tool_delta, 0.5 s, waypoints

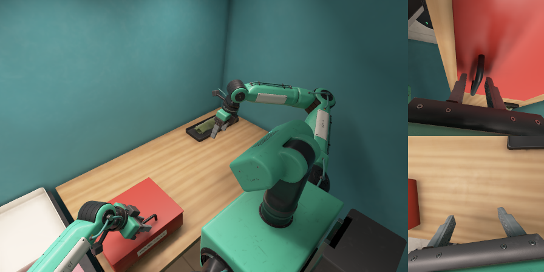R 87 618 843, -27 96 3, 56 13 82, 80. L -176 726 455, 41 82 41, -70 -1 71, 34. Base. Camera 841, 2 61 79, 100 -3 0

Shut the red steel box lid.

R500500500 L499499457500500500512 B500500500
